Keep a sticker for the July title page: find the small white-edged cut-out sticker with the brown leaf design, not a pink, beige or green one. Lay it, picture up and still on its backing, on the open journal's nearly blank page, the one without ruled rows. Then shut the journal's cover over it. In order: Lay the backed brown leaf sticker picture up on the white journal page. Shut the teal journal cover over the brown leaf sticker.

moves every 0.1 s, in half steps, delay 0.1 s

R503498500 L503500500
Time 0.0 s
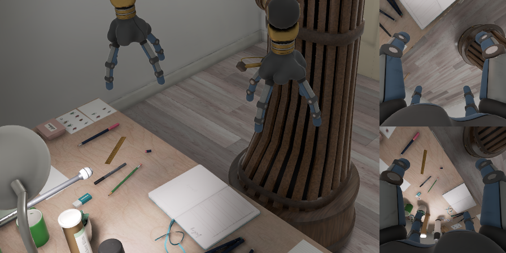C535 R438670587500600500574500433195t500390679i609500679m500609679r391500679e440605692 L544682536500600500426500568195t500610679i610500679m500390679r390500679e552625640

Rt500498499i503500499m500503499r497500499
Rt500490494i510500495m500510495r490500495
Rt500481488i520500489m500520489r480500489
Rt500476483i524500485m500524485r476500485
Rt500483486i519500487m500519487r481500487
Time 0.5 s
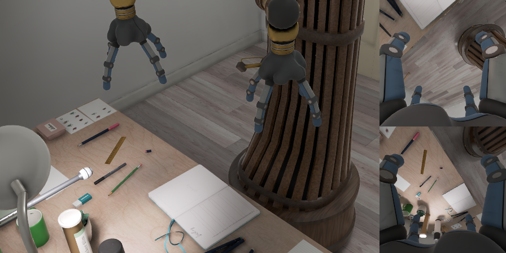C535 R438669587500600500574500433195t500372667i627500670m500627670r373500670e440605692 L544682536500600500426500568195t500610679i610500679m500390679r390500679e552625640

Ri511500492m500511492r489500492
hold
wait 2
Lt500502499i502500499m500498499r498500499
R504498501 Lt500510494i510500495m500490495r490500495
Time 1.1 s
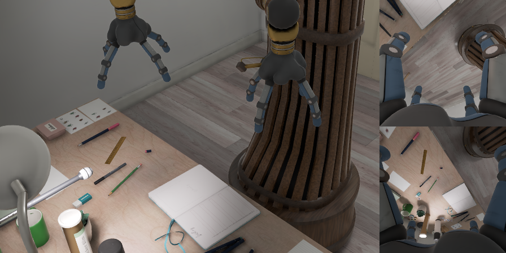C535 R438669587500600500574500433195t500363659i638500662m500638662r362500662e440605692 L544682536500600500426500568195t500610679i610500679m500390679r390500679e552625640

Lt500519488i520500489m500480489r480500489
Lt500523483i524500485m500476485r476500485
Lt500517486i519500487m500481487r481500487
Lt500510491
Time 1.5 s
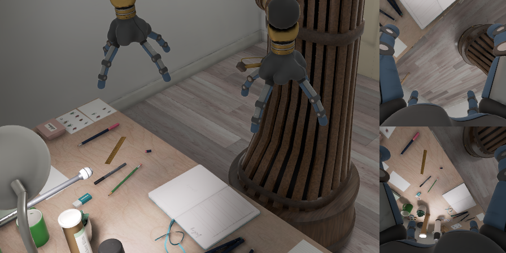C535 R438669588500600500574500433195t500363659i638500662m500638662r362500662e440605692 L544682536500600500426500568195t500634662i634500665m500366665r366500665e552625640

Lt500503497
hold
Lt500499500
R501496498 L503496500500496500500
R501494496 L504492495500492500500
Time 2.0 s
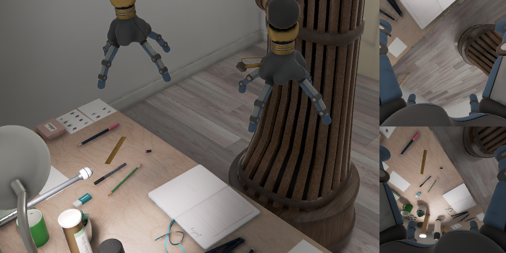C535 R438669587500600500574500433195t500363659i638500662m500638662r362500662e440605692 L544682536500600500426500567195t500637659i637500662m500363662r363500662e552625640

R498492490 L505486491497486500500
R496490486501502498500 L506478487497478500500
R496488481 L506472484497470500500
R492484475501502498500 L505470478497466500500
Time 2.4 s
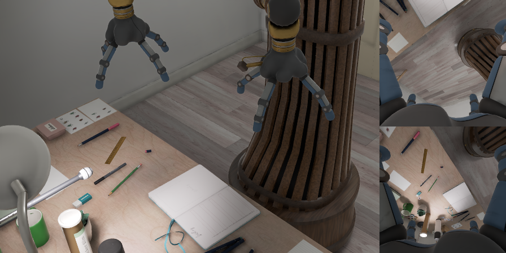C535 R437668585501600501573500432195t500363659i638500662m500638662r362500662e439604688 L544678534500600499417501556195t500636659i637500662m500363662r363500662e547622638

R489480470501502498500 L505470478496466499500
R487476466503502500500 L507468480496464499500
R484474463503504500500 L507468480496464499500
R484474460501504498500 L508468478496466499500
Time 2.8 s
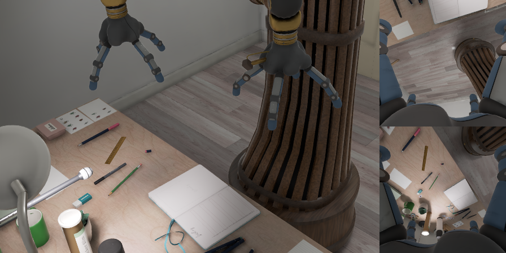C535 R434664578502600503572500431195t500363659i638500662m500638662r362500662e437599679 L545672529501600496405503531195t500636659i637500662m500363662r363500662e539616634

R482474459501502498500 L507468480496466499500
R482472459501502498500 L507468480496464499500
R484470457503504497500 L507468480497464500500
R485472459503504497500 L505468478497466500500
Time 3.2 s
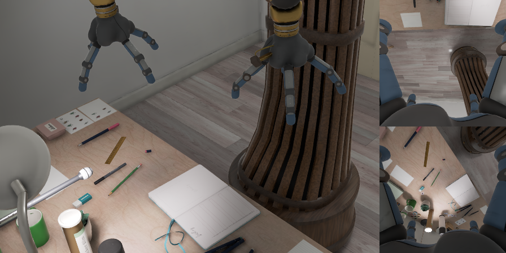C535 R429658569505600505570500429195t500363659i638500662m500638662r362500662e436592668 L546665524503600494400504504195t500636659i637500662m500363662r363500662e532610630

R482472459501504498500 L505468478496466499500
R482472459501504498500 L507468480496466499500
R484472460501504498500e503456444 L507468480496466499500
R484472460 L505468478496466499500
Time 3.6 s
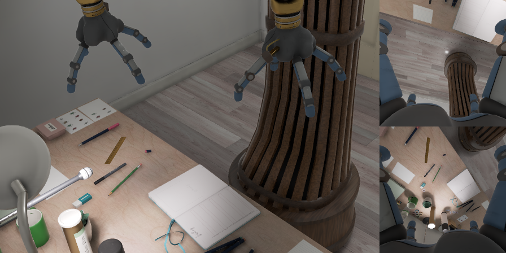C535 R425653559508599507568500427195t500363659i638500662m500638662r362500662e436584657 L547658519505600493403503476195t500636659i637500662m500363662r363500662e526603625

R484474460501502498500 L505468478496464499500
R485476461501504498500 L507470480496464499500
R487476466501504498500 L508468478496466499500
R491478471 L507468480497466500500
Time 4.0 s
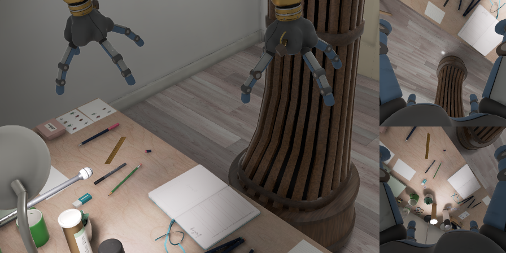C535 R421647550510599508566500425195t500363659i638500662m500638662r362500662e438576646 L548651514508599492413503450195t500636659i637500662m500363662r363500662e521596620

R491482477502502501500 L507468480497466500500
R493486484 L504468480496466499500
R498488487500502500500 L505468478497464497500
R498492493 L506468481496464499500
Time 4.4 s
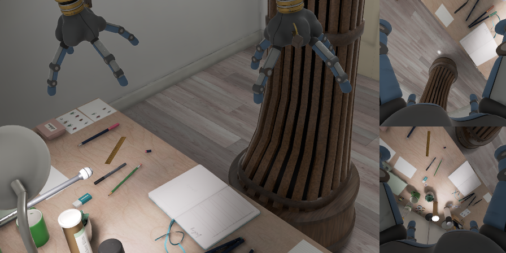C535 R418644545510599509565500424195t500363659i638500662m500638662r362500662e441571639 L548644509511599492430502429195t500636659i637500662m500363662r363500662e516589614

R500494497 L506468481496468499500
L504472483497472500500
L506478487497476500500
L503484490498484499500
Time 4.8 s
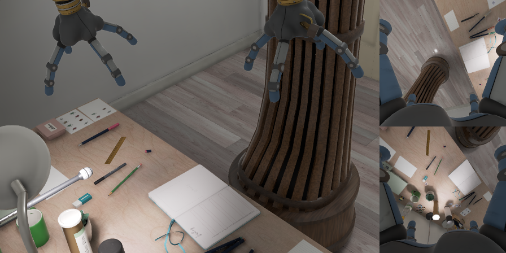C535 R418643544510599509565500424195t500363659i638500662m500638662r362500662e441570639 L549638505513599493450500414195t500636659i637500662m500363662r363500662e514584609

L504492495498492499500
L503496500
hold
hold
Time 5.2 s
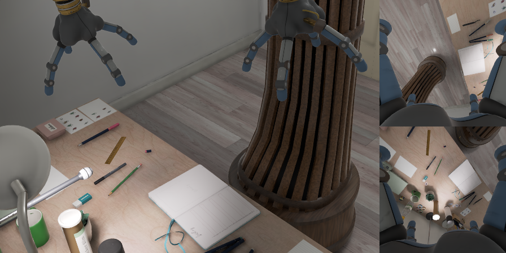C535 R418643544510599509565500424195t500363659i638500662m500638662r362500662e441570639 L549636504514599493455500411195t500636659i637500662m500363662r363500662e513583609

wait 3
R506496502 L504500501
L506498502
R505496504
hold
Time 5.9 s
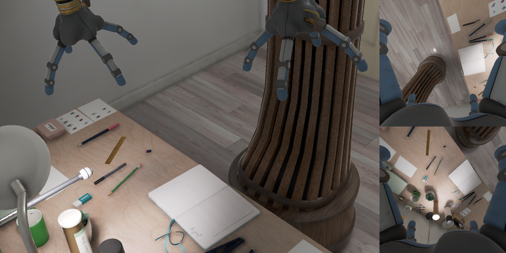C535 R418643544510599509565500424195t500363659i638500662m500638662r362500662e441570639 L550636504514599493455500411195t500636659i637500662m500363662r363500662e514583609

hold
hold
R504502501 L503504500
R504508501e507500485 L503510500e499510492
R503514503e506508487 L503516503e499518492
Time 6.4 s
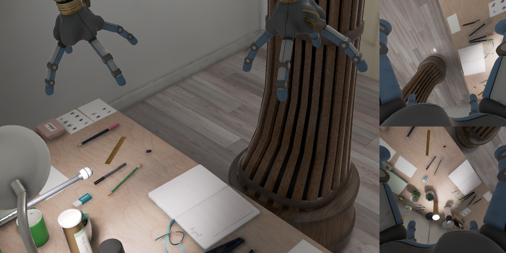C535 R418644544510599509565500424195t500363659i638500662m500638662r362500662e441571639 L550637504514599493455500411195t500636659i637500662m500363662r363500662e514584609

R503520503e506518487 L502520501e501524493
R503526503e509522487 L502526501e501528493
R503534503e509528487 L503534503e501534493
R503538503e509532487 L504540501e501538493
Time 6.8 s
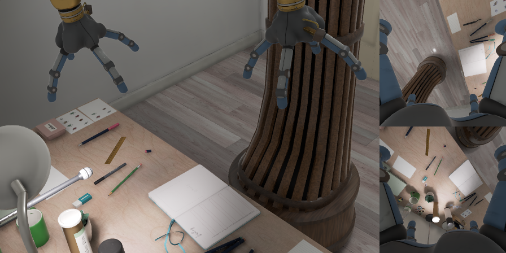C535 R418651544510599509565500424195t500363659i638500662m500638662r362500662e441577639 L550644504514599493455500411195t500636659i637500662m500363662r363500662e514591609

R503544503e510536485 L503546500e502542494
R503542503e510534485 L502544501e502540494
R504536501e509530487 L503536503e500536494
R503534503e507530485 L503536503e501536493
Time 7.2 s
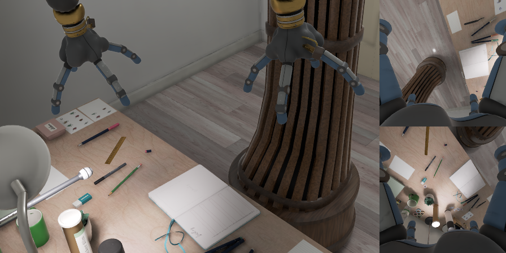C535 R418660544510599509565500424195t500363659i638500662m500638662r362500662e441586639 L550653504514599493455500411195t500636659i637500662m500363662r363500662e514600609

R503532503e509532487 L502534501e501536493
R503534503e509532487 L502534501e501536493
R503534503e507530485 L503534500e499534492
R503536503e506530487 L504538501e501536493
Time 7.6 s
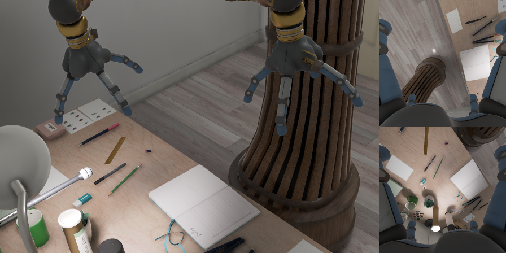C535 R418669544510599509565500424195t500363659i638500662m500638662r362500662e441594639 L550661504514599493455500411195t500636659i637500662m500363662r363500662e514608609

R503534503e506530487 L503536503e501538493
R503534503e508532488 L502534501e501538493
R503532503e509532487 L502534501e499536492
R503534503e509532487 L504536501e501536493
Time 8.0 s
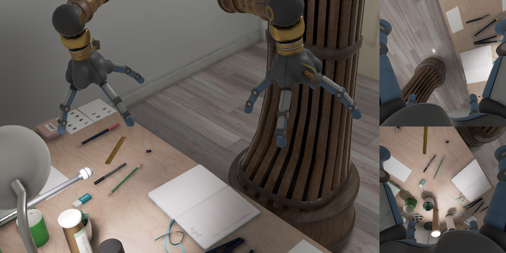C535 R418677544510599509565500424195t500363659i638500662m500638662r362500662e441603639 L550670504514599493455500411195t500636659i637500662m500363662r363500662e514616609

R503534503e509530487 L503536500e501536493
R503532503e506528487 L502532501e500534494
R504532501e506530487 L502532501e500534494
R502534501e509532487 L502536501e500536494
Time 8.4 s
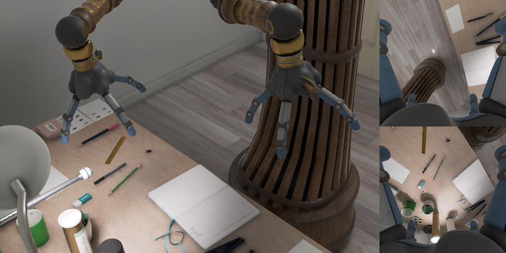C535 R418685544510599509565500424195t500363659i638500662m500638662r362500662e441610639 L550678504514599493455500411195t500636659i637500662m500363662r363500662e514624609

R503536503e509532487 L503538503e501538493
R503536503e508532488 L503538503e501538493
R503536503e508534488 L503536500e501538493
R503536503e508534488 L503536500e501538493
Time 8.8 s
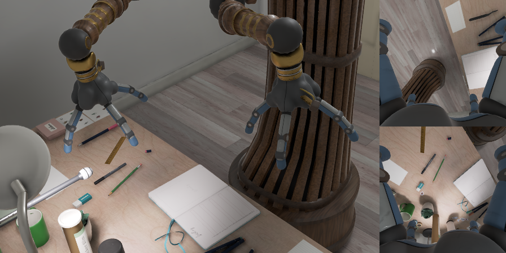C535 R418693544510599509565500424195t500363659i638500662m500638662r362500662e441619639 L550686504514599493455500411195t500636659i637500662m500363662r363500662e514633609

R503536503e508532488 L502536501e500538494
R502536501e508532488 L502536501e500538494
R502534501e508534488 L502536501e500538494
R503534503e508534488 L502536501e500538494
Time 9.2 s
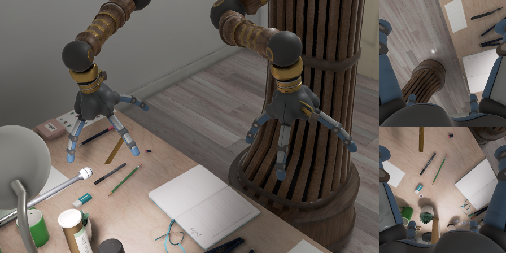C535 R418702544510599509565500424195t500363659i638500662m500638662r362500662e441627638 L550695504514599493455500411195t500636659i637500662m500363662r363500662e514641609

R503534503e508532488 L502536501e500538494
R503538503e508534488 L503538503e501538493
R504536501e508534488 L504538501e501538493
R504536501e508534488 L503538500e501538493
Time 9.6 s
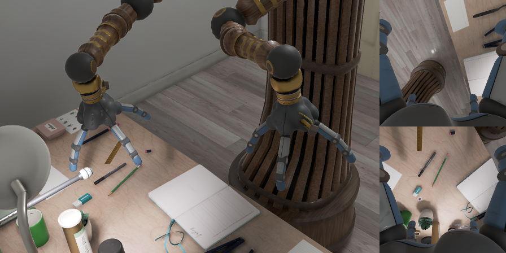C535 R418710544510599509565500424195t500363659i638500662m500638662r362500662e441636638 L550703504514599493455500411195t500636659i637500662m500363662r363500662e514650609

R502536501e508534488 L502538501e500538494
R503538503e508534488 L502538501e500540494
R503536503e506534490 L502536501e501540493
R502536501e508534488 L502538501e501540493
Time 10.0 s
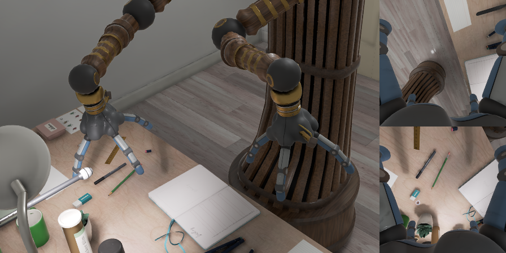C535 R418719544510599509565500424195t500363659i638500662m500638662r362500662e441645638 L550712504514599493455500411195t500636659i637500662m500363662r363500662e514658609

R502538501e508536488 L502540501e500540494
R503538503e506538490 L502540501e500540494
R503538503e506536490 L502538501e500540494
R503538503e508536488 L502540501e502542494
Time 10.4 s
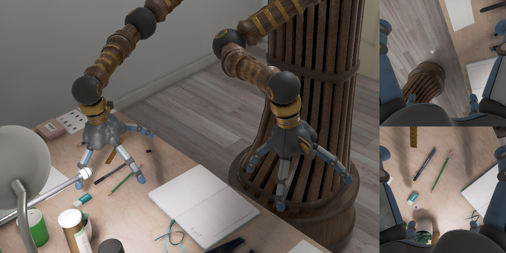C535 R418728544510599509565500424195t500363659i638500662m500638662r362500662e441654638 L550721504514599493455500411195t500636659i637500662m500363662r363500662e514667609

R503536503e508534488 L503538500e502540494
R503532503e506532490 L503532500e500536494
R502526501e503530490 L502526501e498532493
R502520501e503526490 L502522501e498528493
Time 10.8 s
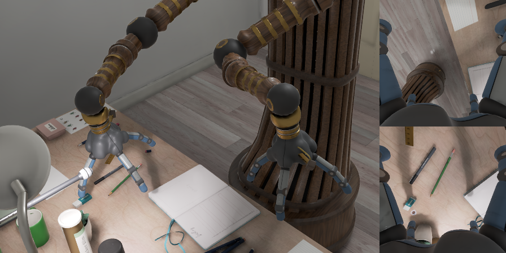C535 R418736544510599509565500424195t500363659i638500662m500638662r362500662e441662639 L550729504514599493455500411195t500636659i637500662m500363662r363500662e514676609

R502514501e506516490 L502516501e500520494
R503508503e506506490 L502508501e500510494
hold
hold
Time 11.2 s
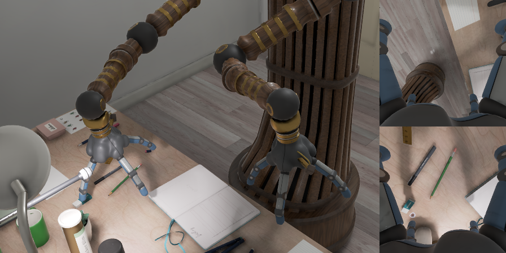C535 R418738544510599509565500424195t500363659i638500662m500638662r362500662e441665639 L550731504514599493455500411195t500636659i637500662m500363662r363500662e513678608

R502498501
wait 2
R497508497
R489518491
R482530484
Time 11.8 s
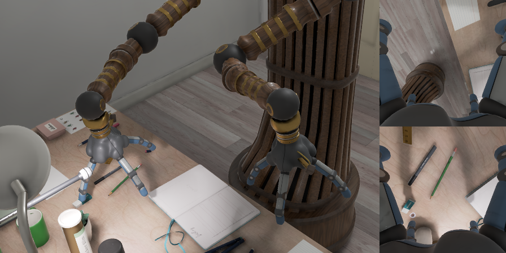C535 R417739544510599509565500424195t500363659i638500662m500638662r362500662e442664636 L550731504514599493455500411195t500636659i637500662m500363662r363500662e513678608

R480538483
R486536488
R495526496
R502518501
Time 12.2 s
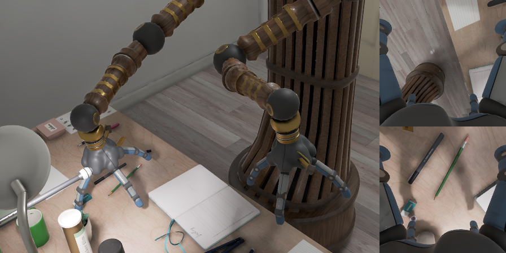C535 R413747540511599509565500424195t500363659i638500662m500638662r362500662e449662628 L550731504514599493455500411195t500636659i637500662m500363662r363500662e513678608

R502512504 L503498503
R502506504500500500500
R503504505
hold
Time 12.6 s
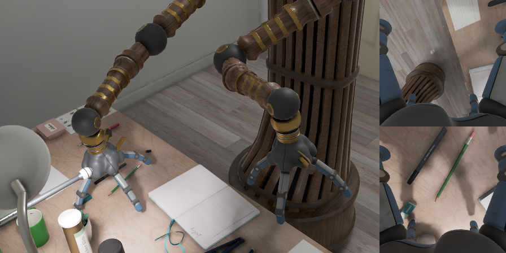C535 R413749540510599508565500424195t500363659i638500662m500638662r361500661e449662628 L550731504514599493455500411195t500636659i637500662m500363662r363500662e513678608

hold
R509502508
R515500510504500495500
R524498512505500494500
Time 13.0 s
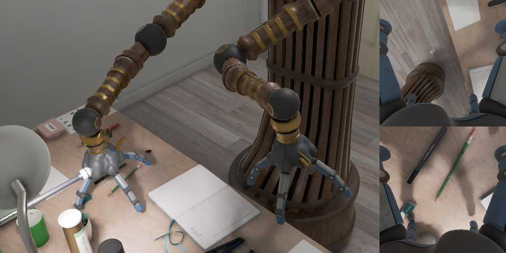C535 R413750540509599508565500424195t500363659i638500662m500638662r361500661e448663629 L550731504514599493455500411195t500636659i637500662m500363662r363500662e513678608

R532496514506498492500r502500501
R537494518506498492500
R540494518506500492500
R541494519508500491500r502501501
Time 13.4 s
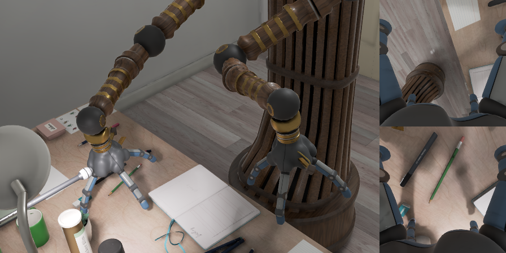C535 R419748542512599510565500424195t500363659i638500662m500638662r361500661e446667633 L550731504514599493455500411195t500636659i637500662m500363662r363500662e513678608

R543494518508500491500
R541496516506500492500
R543498518
R543500518505500494500e502508504
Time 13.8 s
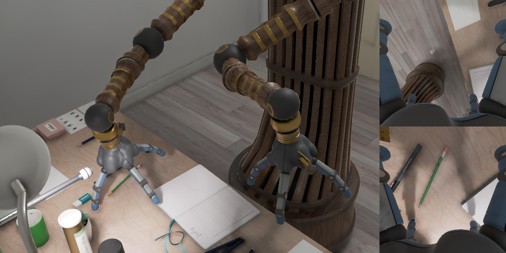C535 R427747545515598513565500424195t500363659i638500662m500638662r362500662e445671638 L550731504514599493455500411195t500636659i637500662m500363662r363500662e513678608

R541500519
R541502519
R539502522
R537502524
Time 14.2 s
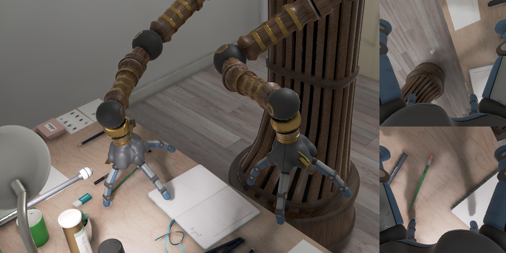C535 R436747549515598513565500424195t500363659i638500662m500638662r362500662e443676643 L550731504514599493455500411195t500636659i637500662m500363662r363500662e513678608

R535502527
R534502531
R533502533
R531502532e497514519
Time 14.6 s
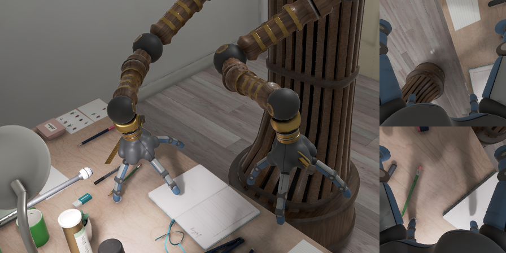C535 R443746554515598513565500424195t500363659i638500662m500638662r362501662e442681650 L550731504514599493455500411195t500636659i637500662m500363662r363500662e513678608

R531502532r500499500
R531502532
R531502532e493506518
R531502532e483492520
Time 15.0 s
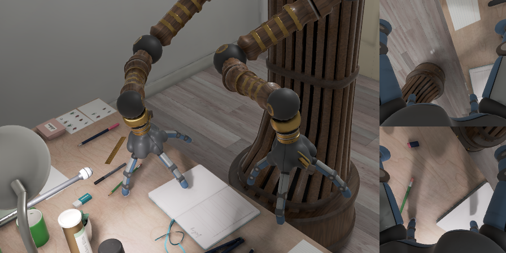C535 R449747560516598513565500424195t500363659i638500662m500638662r361500661e440685656 L550731504514599493455500411195t500636659i637500662m500363662r363500662e513678608

R530502533e482486519
R530502533e483488517
R531502532r502500501e489496517
R531500532e489494517
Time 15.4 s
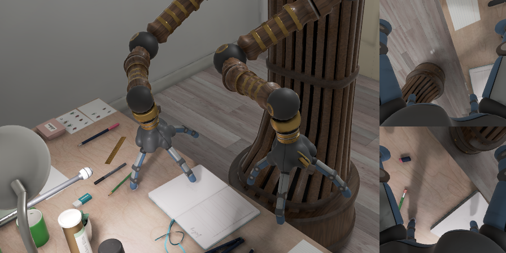C535 R455747567515598513565500424195t500363659i638500662m500638662r361500661e436683662 L550731504514599493455500411195t500636659i637500662m500363662r363500662e513678608

R531502532e486488514
R529502530e490496515
R531502532r502501501e498508514
R531502532e501510514
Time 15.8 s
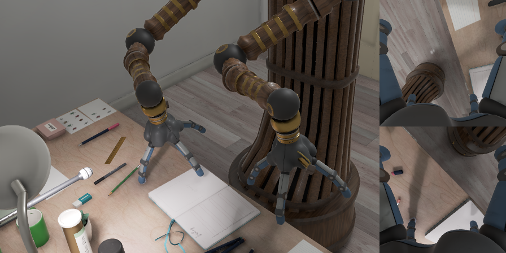C535 R461747573515598513565500424195t500363659i638500662m500638662r362500661e433683668 L550731504514599493455500411195t500636659i637500662m500363662r363500662e513678608

R531502532e494498513
R531502531e487486512
R531502531e492494512
R531502531e500506513
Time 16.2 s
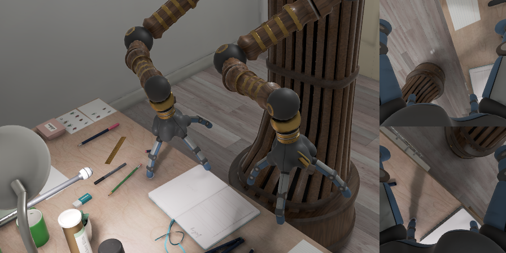C535 R467747580515598513565500424195t500363659i638500662m500638662r362501662e431681672 L550731504514599493455500411195t500636659i637500662m500363662r363500662e513678608

R531502532r501499501
R529502530
R529502530
R531502531e502510513
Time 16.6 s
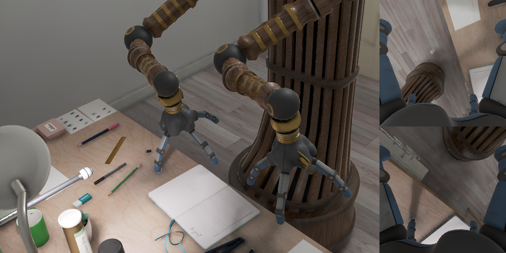C535 R473747586516598513565500424195t500363659i638500662m500638662r361500661e431684677 L550731504514599493455500411195t500636659i637500662m500363662r363500662e513678608

R531502531e492492509
R531502531e485478508
R531502532r504500502e491488508
R531500532
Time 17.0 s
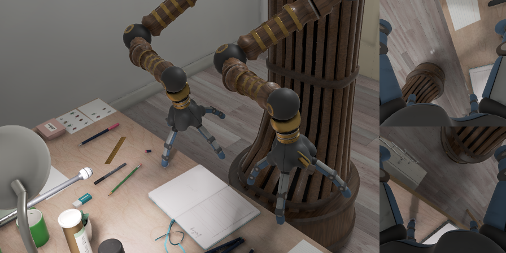C535 R480747593515598513565500424195t500363659i638500662m500638662r360500661e429681680 L550731504514599493455500411195t500636659i637500662m500363662r363500662e514678608

R531500529r504500502
R528502526
R523502522
R519500518
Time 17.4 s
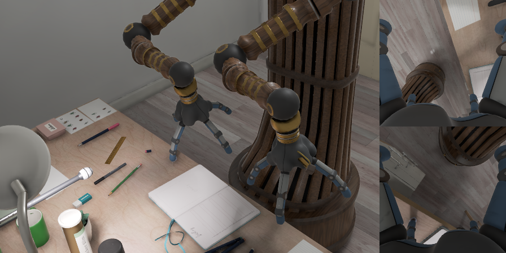C535 R485746599516598513565500424195t500363659i638500662m500638662r363500662e429684683 L550731504514599493455500411195t500636659i637500662m500363662r363500662e513678608

R512500513
Rr500501500
R503502503
Rr499500500
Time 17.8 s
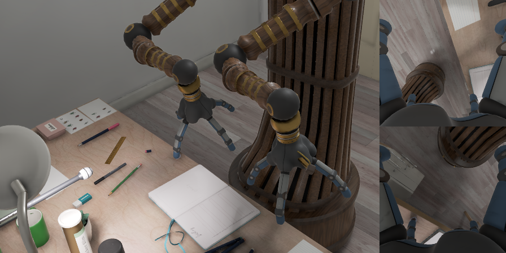C535 R487746601516598513565500424195t500363659i638500662m500638662r363500662e429684684 L550731504514599493455500411195t500636659i637500662m500363662r363500662e513678608

hold
hold
hold
R505502504
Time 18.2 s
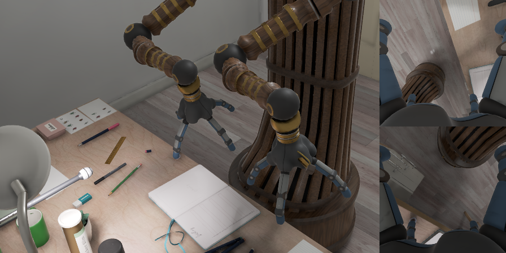C535 R487746601516598514565500424195t500363659i638500662m500638662r361500661e429684684 L550731504514599493455500411195t500636659i637500662m500363662r363500662e513678608

R508502506
R512500510
R517500511
R515502510r503500502
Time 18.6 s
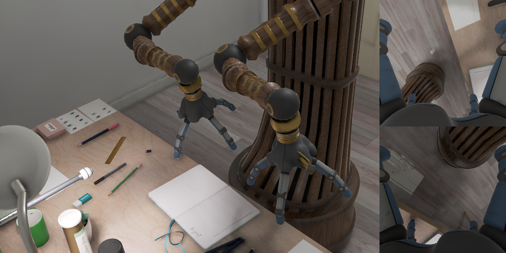C535 R489746603516598514565500424195t500363659i638500662m500638662r360500661e430685685 L550731504514599493455500411195t500636659i637500662m500363662r363500662e513678608

R511500509
R506498505r504500502
R504494501
R503486500
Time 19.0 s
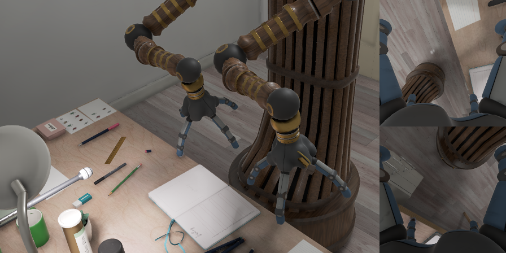C535 R490746604517598514565500424195t500363659i638500662m500638662r363500662e430685685 L550731504514599493455500411195t500636659i637500662m500363662r363500662e513678608

R501480498e491484492
R503474500r498500499e482464487
R503470500e476452485
R502480501r498500499e484466491
